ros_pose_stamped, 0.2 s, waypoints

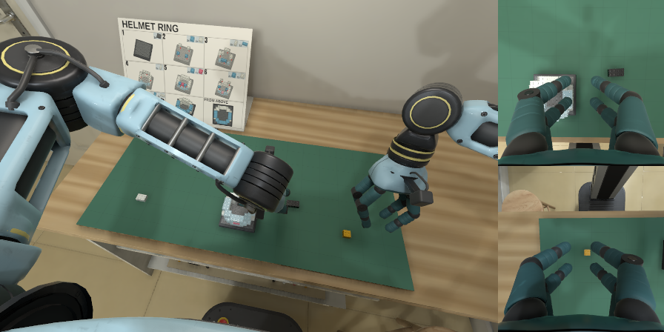R 353 -204 930, -37 1 -93, 1 100 1, 27, tips 19 -22 131, 19 21 131, -19 22 131, -19 -22 131. L 382 22 878, 38 0 -93, -1 -100 0, 27, tips 19 22 131, 19 -21 131, -19 -22 131, -19 22 131. Base. Head 10 53. Camera 126 11 1353, 58 10 -80, 17 -98 0
right_pose: {position: {x: 0.3535, y: -0.2042, z: 0.9305}, orientation: {x: -0.005, y: -0.982, z: -0.004, w: 0.189}}
right_gripper: {position: 0.0268}
right_thumb: {thumb_x: 0.0186, thumb_y: -0.0216, thumb_z: 0.1311}
right_index: {index_x: 0.0186, index_y: 0.0215, index_z: 0.1312}
right_middle: {middle_x: -0.0186, middle_y: 0.0219, middle_z: 0.1312}
right_ring: {ring_x: -0.0186, ring_y: -0.0218, ring_z: 0.1308}
left_pose: {position: {x: 0.3824, y: 0.0218, z: 0.8779}, orientation: {x: -0.982, y: 0.005, z: -0.191, w: 0.001}}
left_gripper: {position: 0.0269}
left_thumb: {thumb_x: 0.0186, thumb_y: 0.0216, thumb_z: 0.1308}
left_index: {index_x: 0.0186, index_y: -0.0215, index_z: 0.1305}
left_middle: {middle_x: -0.0186, middle_y: -0.0218, middle_z: 0.1308}
left_ring: {ring_x: -0.0186, ring_y: 0.0220, ring_z: 0.1309}
base: {forward: 0.0000, left: 0.0000, turn_left: 0.000}
head: {pan: 0.175, tilt: 0.932}

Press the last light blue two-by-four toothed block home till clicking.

right_pose: {position: {x: 0.3531, y: -0.2038, z: 0.9308}, orientation: {x: -0.005, y: -0.982, z: -0.005, w: 0.189}}
right_gripper: {position: 0.0269}
right_thumb: {thumb_x: 0.0186, thumb_y: -0.0220, thumb_z: 0.1313}
right_index: {index_x: 0.0186, index_y: 0.0216, index_z: 0.1312}
right_middle: {middle_x: -0.0186, middle_y: 0.0226, middle_z: 0.1312}
right_ring: {ring_x: -0.0186, ring_y: -0.0219, ring_z: 0.1307}
left_pose: {position: {x: 0.3835, y: 0.0244, z: 0.8636}, orientation: {x: -0.981, y: 0.005, z: -0.192, w: -0.001}}
left_index: {index_x: 0.0186, index_y: -0.0216, index_z: 0.1304}
left_middle: {middle_x: -0.0186, middle_y: -0.0219, middle_z: 0.1308}
left_ring: {ring_x: -0.0186, ring_y: 0.0221, ring_z: 0.1308}
base: {forward: -0.0001, left: 0.0001, turn_left: 0.000}
head: {pan: 0.177, tilt: 0.932}
